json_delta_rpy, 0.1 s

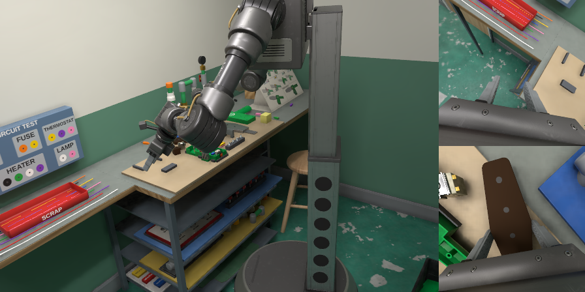R 524 -325 26, 14 10 -99, 59 -81 0, 79. L 480 289 186, 57 0 -82, 0 -100 0, 50. Base. Camera -134 1411 797, 27 -87 -41, -96 -26 -8

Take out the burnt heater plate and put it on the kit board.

{"right": {"position": {"x": 0.0, "y": 0.1, "z": -1.0}, "rotation": {"roll": -0.1, "pitch": -0.1, "yaw": 0.0}, "grip": 0.84}}
